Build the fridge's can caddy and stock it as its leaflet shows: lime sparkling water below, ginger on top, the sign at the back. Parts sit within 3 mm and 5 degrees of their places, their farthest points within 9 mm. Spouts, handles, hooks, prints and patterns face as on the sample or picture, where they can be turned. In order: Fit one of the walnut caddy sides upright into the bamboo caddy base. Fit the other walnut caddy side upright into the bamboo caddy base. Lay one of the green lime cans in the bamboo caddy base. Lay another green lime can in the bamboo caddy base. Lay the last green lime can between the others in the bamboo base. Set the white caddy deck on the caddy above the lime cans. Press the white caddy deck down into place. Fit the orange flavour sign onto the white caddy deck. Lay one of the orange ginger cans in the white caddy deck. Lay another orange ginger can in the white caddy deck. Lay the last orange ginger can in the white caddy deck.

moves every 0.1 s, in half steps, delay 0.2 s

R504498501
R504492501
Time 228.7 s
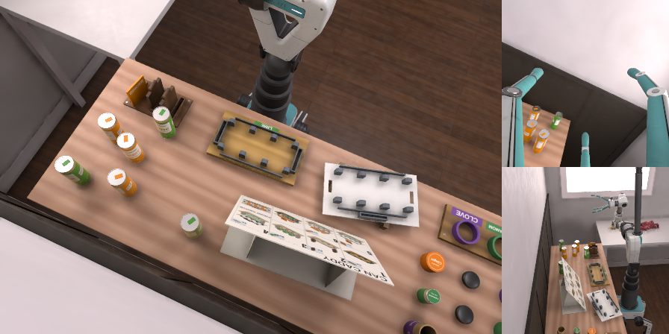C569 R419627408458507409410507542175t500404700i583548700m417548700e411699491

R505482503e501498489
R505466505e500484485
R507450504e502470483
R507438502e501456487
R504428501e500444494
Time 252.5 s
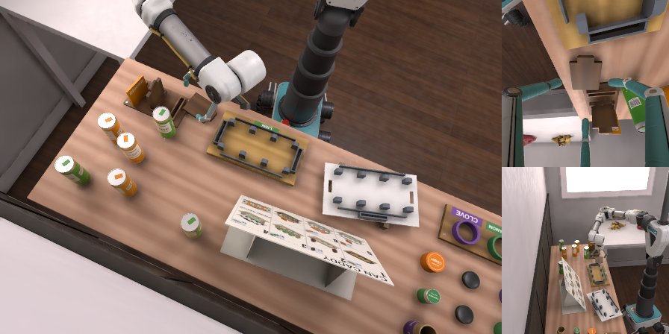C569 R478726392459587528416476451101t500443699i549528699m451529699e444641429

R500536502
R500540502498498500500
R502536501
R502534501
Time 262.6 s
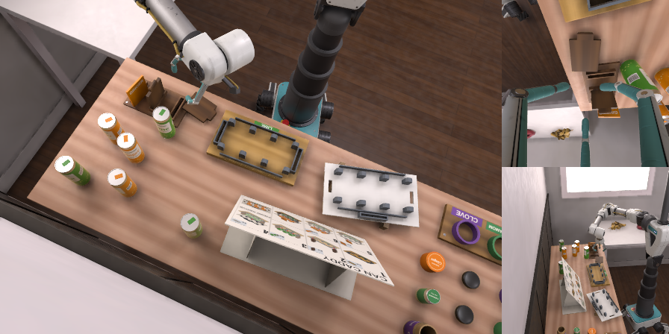C569 R470716397458587527417475451078t500459699i532519699m451529699e440635439

Rt500503500
Rt500503500
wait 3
R508512498t500489500i510506500m508495500
R513526495t500483500i515508500m503498500
R518540491500502500500t500485500i514508500m501500500
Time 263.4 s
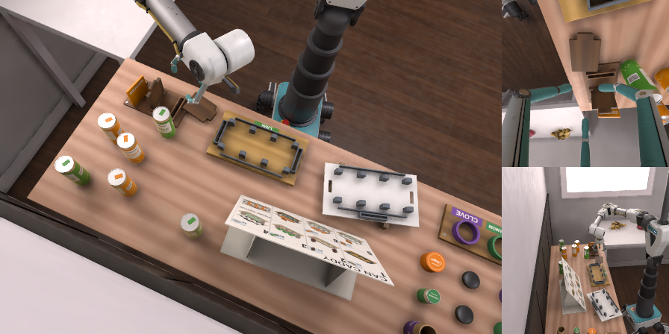C569 R470716397458587527417475451074t500463699i531518699m451528699e440635439

R522548488
R524552488
R526552489m499500500
R522548490
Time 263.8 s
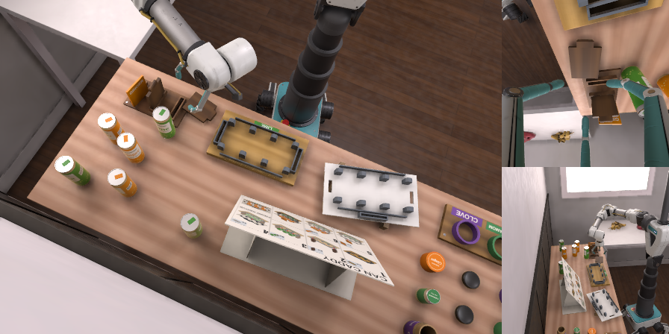C569 R473723395459587527416475451095t500446699i547527699m454527699e442639434

R518546491
R513540495
R512536497
R508530500
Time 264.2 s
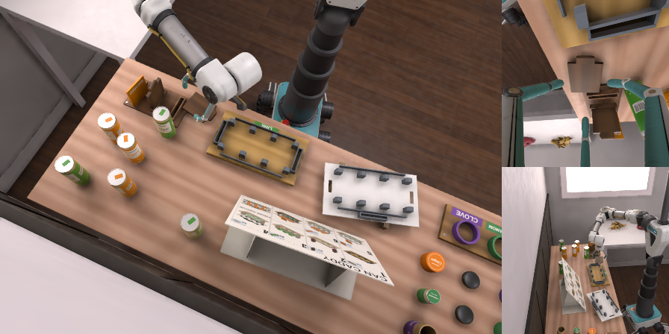C569 R476732393459587527416475451095t500446699i547527699m453527699e444643430

R504526501
R502524501
R502522501
R502514501
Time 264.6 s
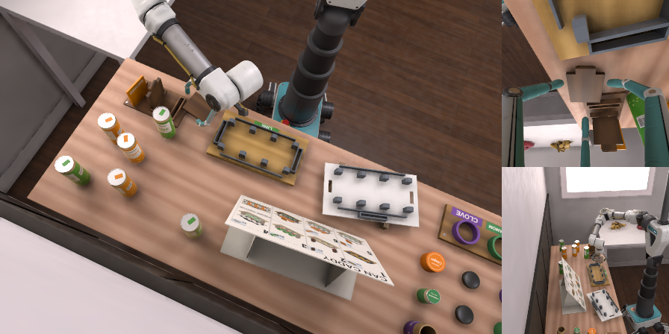C569 R477738393459587527416475451095t500446699i547527699m453527699e445645428

hold
hold
Rt500507500i493495500
R500500502500502500500t500508500
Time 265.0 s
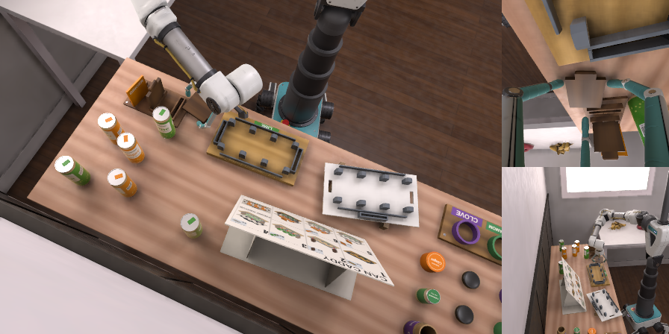C569 R478740393459587527416475451095t500447699i546528699m453527699e445646428

hold
R502498501
Ri498497500
hold
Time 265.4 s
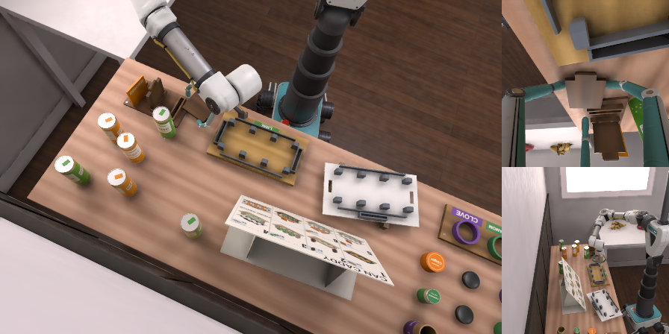C569 R477740393459587527416475452088t500452699i541525699m453527699e445646428

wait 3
R502492501
R502486501
R500478502
R500470502
R500464502
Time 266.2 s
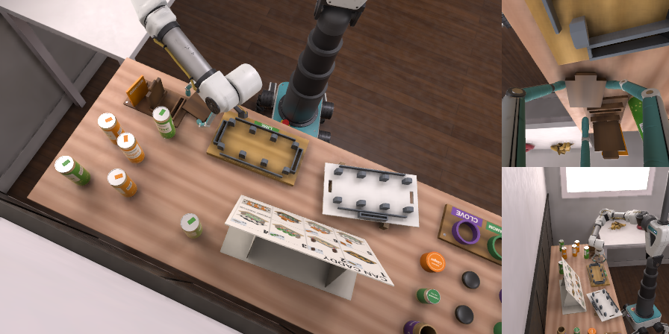C569 R477739393459587527416475452088t500452699i542525699m453527699e445645429

R499462502
R499460504
R497458505
R497454505
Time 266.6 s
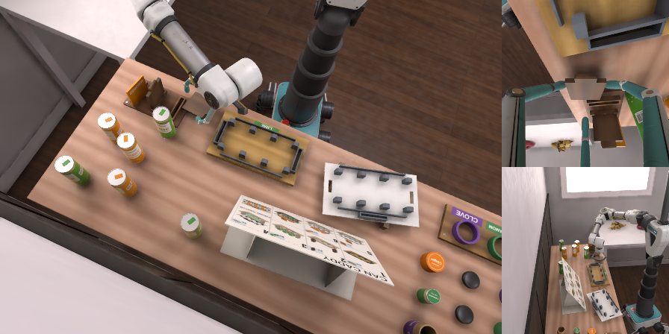C569 R477733393459587527416475452088t500452699i542525699m453527699e444643430

R497452505e493476512
R497448505
R495446505
R495450505
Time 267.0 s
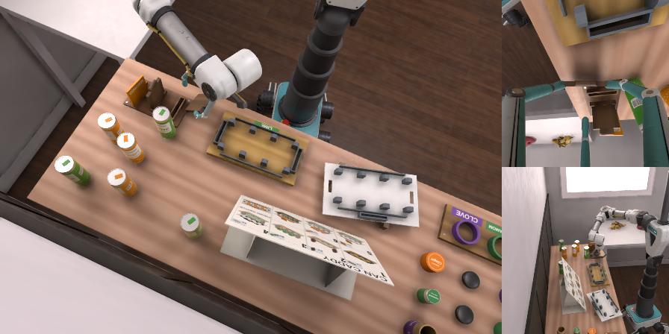C569 R476725393459587527416475452088t500452699i542525699m453527699e443639432

R497458505
R499472502
hold
hold
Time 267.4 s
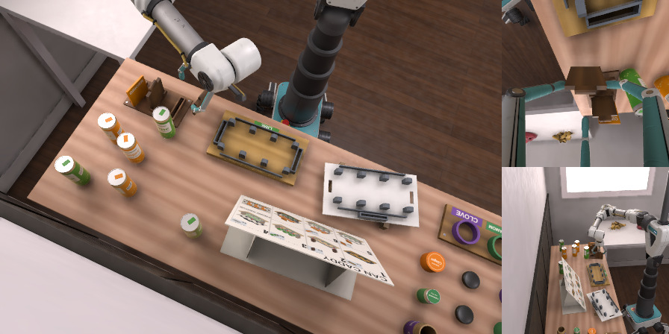C569 R475718394459587527416475452088t500452699i542525699m453527699e442637434

hold
R504480499500498500500
R507464496499496496500
R515448480496490491500
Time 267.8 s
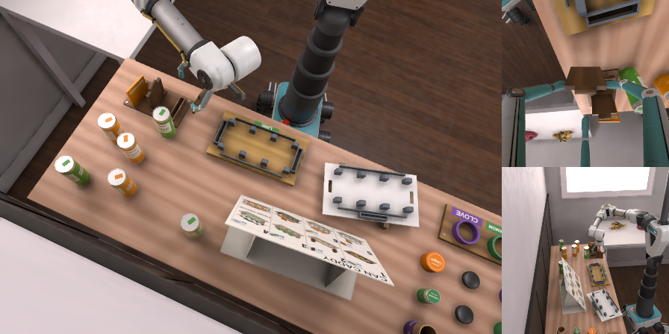C569 R475716394459587527416476451088t500452699i542525699m453527699e442636434

R526448463492484485500
R537462443489480482500
R545484431489478480500
R545500427489478480500
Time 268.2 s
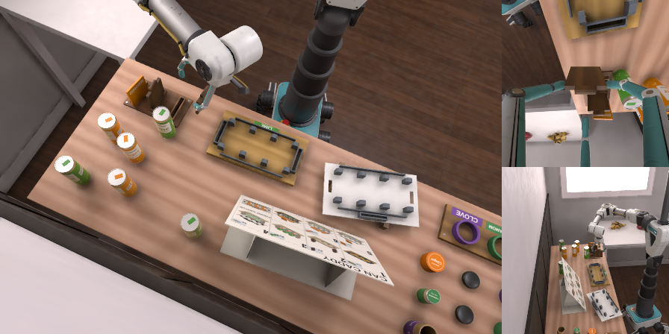C569 R478709388464591521418480446088t500452699i542525699m453527699e442633434

R542510430489480482500
R535510444490486486500
R529508458494492491500
R519502477497496497500
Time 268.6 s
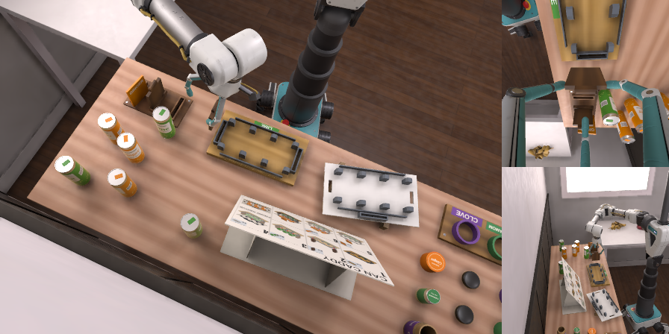C569 R486711375472595511423485438088t500452699i542525699m453527699e444634428

hold
R504498499
hold
hold
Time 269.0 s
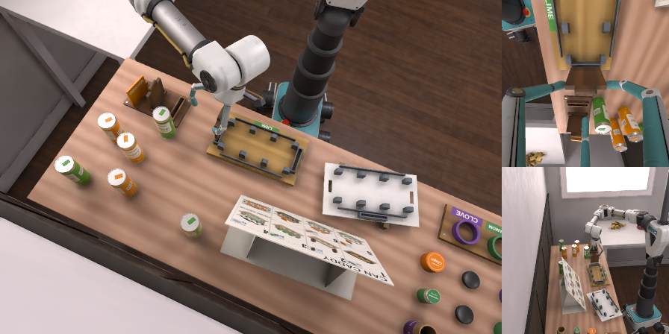C569 R488711371473596510424486436088t500452699i542525699m453527699e445635426

hold
R502504501498500499500
R500512502
R500516502
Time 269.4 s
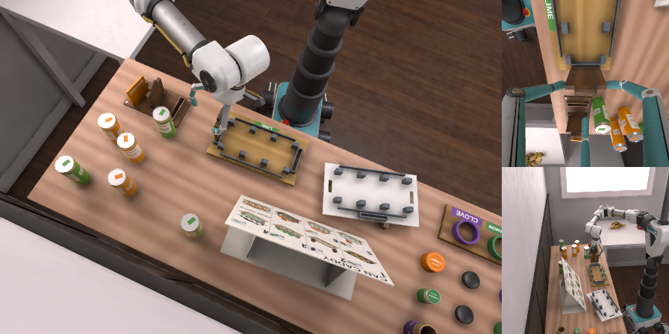C569 R488712371474596510424485436088t500452699i542525699m453527699e444635426

R500516502
R502514501
R503512503
R503512503
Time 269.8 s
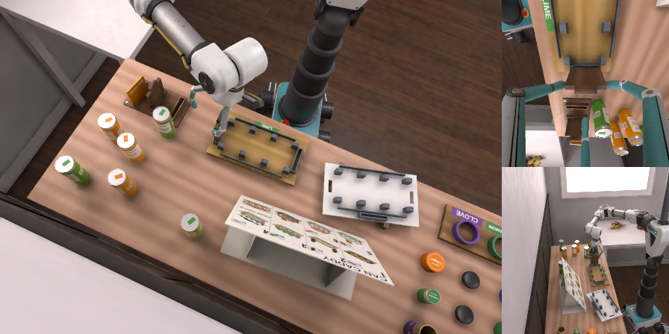C569 R488715371474596509424485436088t500452699i542525699m453527699e444636427

R502512501
R502514501
R502514501
hold
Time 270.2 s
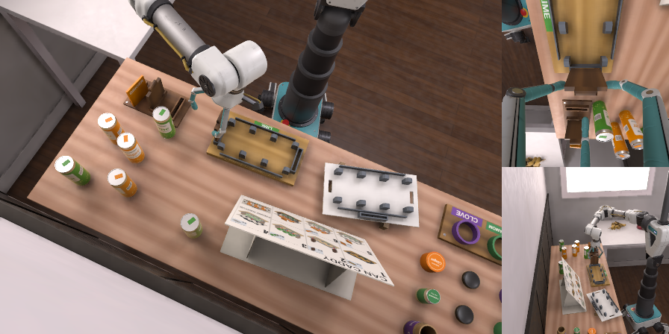C569 R488717372474596509424485437088t500452699i542525699m453527699e444637427

hold
hold
hold
R502500501
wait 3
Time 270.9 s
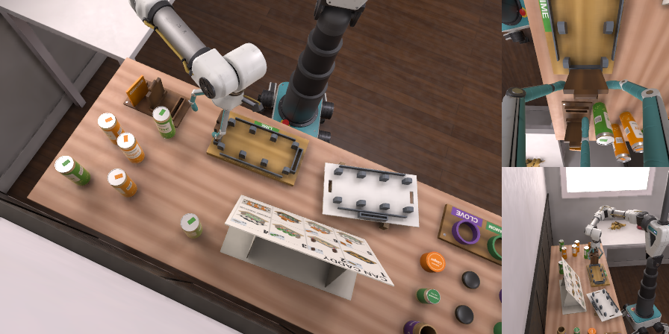C569 R488719371474596509424485437088t500452699i542525699m453527699e444637427

Rt500512500i489493500
Rt500513500i487491500
Ri488491500
R502498500500500500500t500509500i490488499
hold
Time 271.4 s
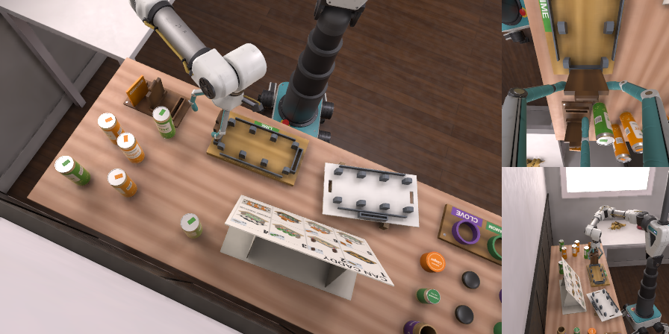C569 R488719372474596509424486436085t500455700i540527700m453527699e444637427

hold
hold
hold
hold
R502506501e497496505
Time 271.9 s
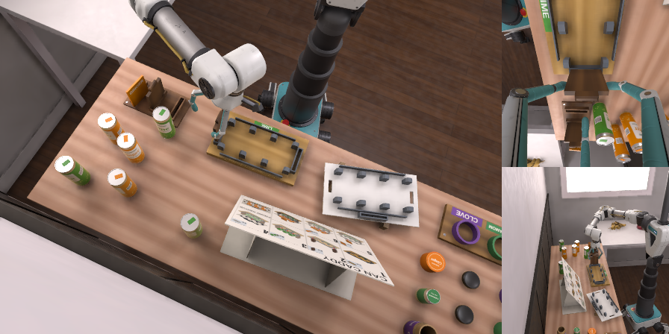C569 R488719371474596509424486436086t500455700i540526700m453527699e444637427

R502512501
R502516501
R502516501
R502512501
R502508501
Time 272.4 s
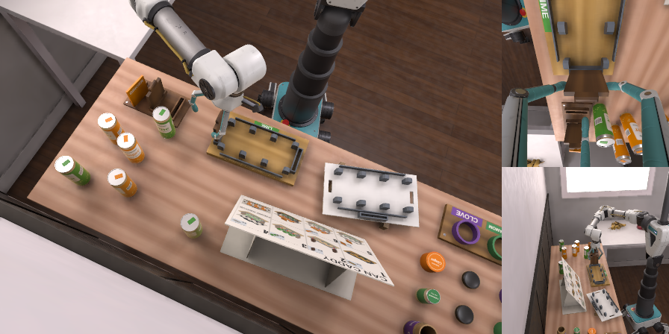C569 R488720372474596509424486436085t500455700i539527700m453527699e444637427

hold
hold
hold
R500502502
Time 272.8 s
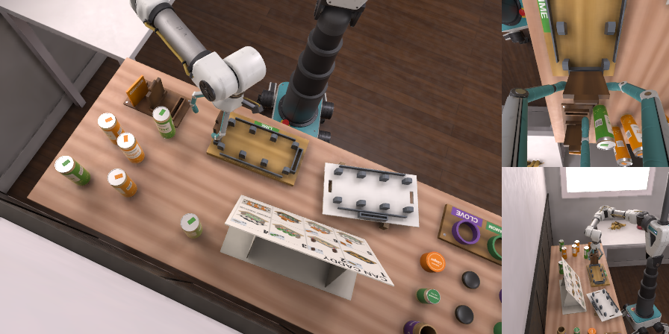C569 R488721372475596509424486436085t500455700i539527700m453527699e445638427

R500500502
R502500501500498500500
R503500503
hold
R503500505500498502500
hold
R503502503
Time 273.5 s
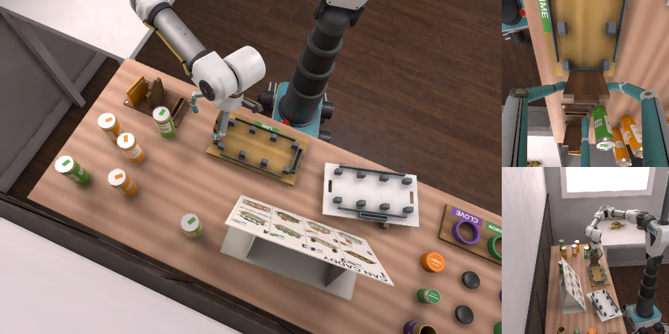C569 R488721372475596508425486436085t500455700i539527700m453527699e444637427

R503504503
R503506503
R502508501
R502508501
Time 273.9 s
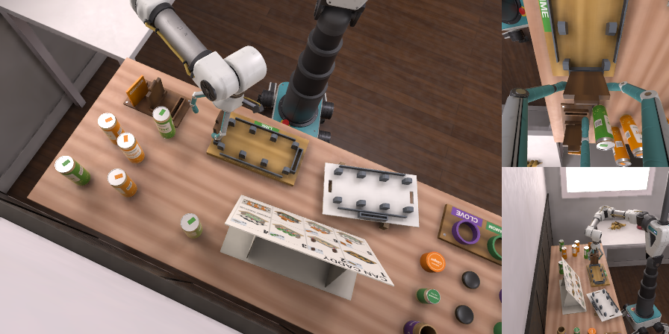C569 R488722372474596508425486435085t500455700i538528700m453527699e444638427

hold
R502504501500502500500
hold
hold
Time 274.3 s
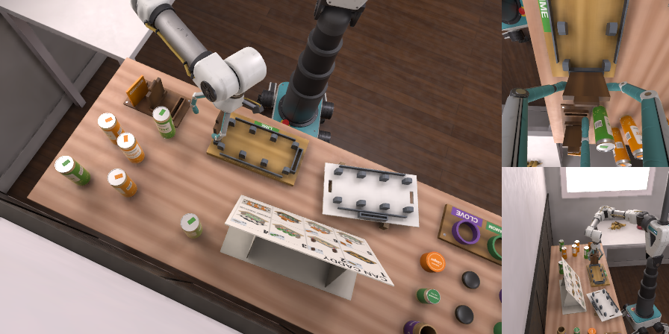C569 R488722372474596508425486435085t500455700i538528700m453527699e445638427

hold
Rt500481500i513507500m496502500
Ri517510500
Rt500481499i516510499
Rt500495499i505502499
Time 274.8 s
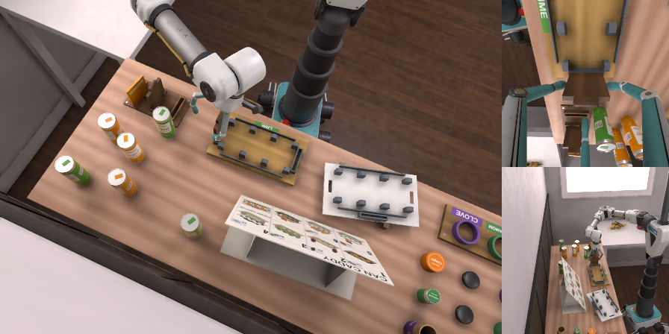C569 R488723372475596509425486436105t500440701i549532700m450528699e445638427

Rt500503499i497495499
Rt500506500i496494500
Rt500505500i497495500
Rt500503500
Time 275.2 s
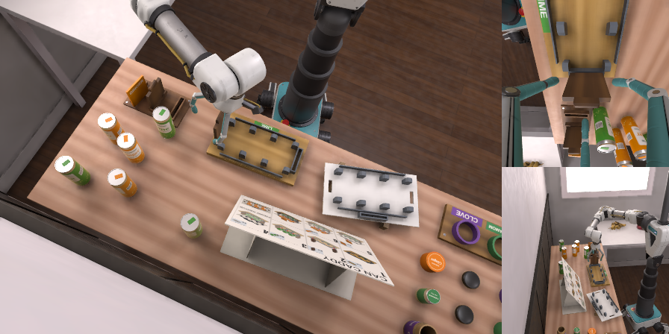C569 R488723372474596509425486436108t500439699i552532699m450529699e445638427

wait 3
R502482501
R502464501
R502440501
R503428503
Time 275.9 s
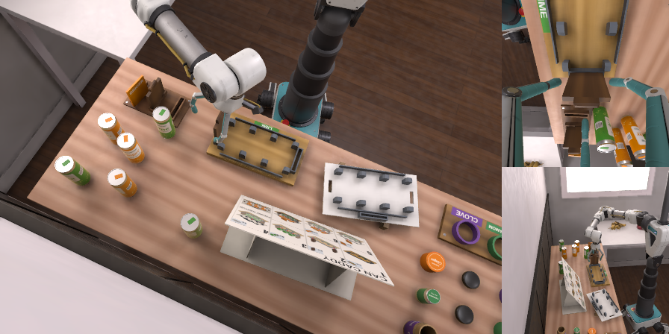C569 R488722372474596509425486436104t500441699i551529699m450529699e444637427

R502432501
R502448501
R502468501
hold
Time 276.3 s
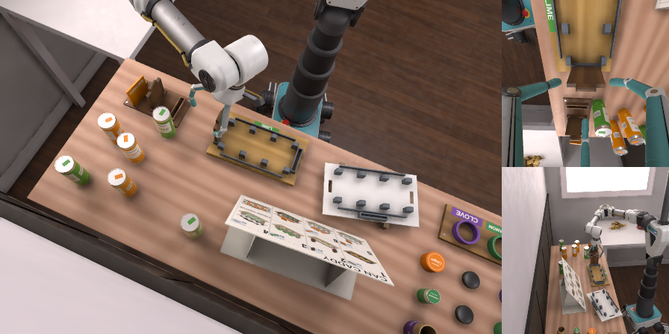C569 R488711372475596508425486436104t500441699i551529699m450529699e444634427

hold
hold
hold
R502482501t500506500i495497500m505497500
R502466501t500511500i490494500m510495500
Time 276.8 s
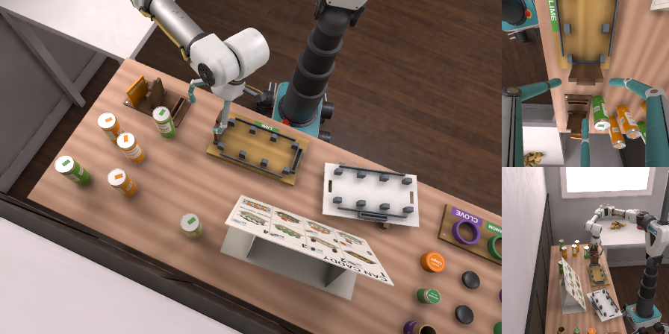C569 R488708372474596509425486436104t500441699i551529699m450529699e444633427

R502452501500502500500t500512500i489494500m511494500
R504450501500506500500t500512500i490494500m511494500
R504462501498512499500t500512500i490494500m510494500
R506474499495518497500t500501500i499499500m501499500
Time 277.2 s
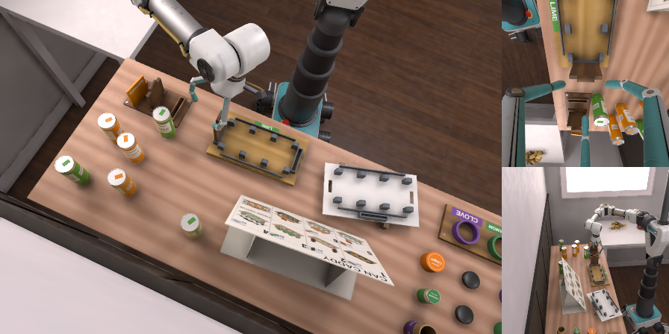C569 R488703372475596509424486436080t500454699i540523699m460523699e444631427

R506484499495522497500t500508498i489494498m510494498
R506490499495524497500t500503500i498499500m502499500
R508494498495524495500t500504501i496498501m504498501
R510498498495526495500t500504500i493496500m507496500
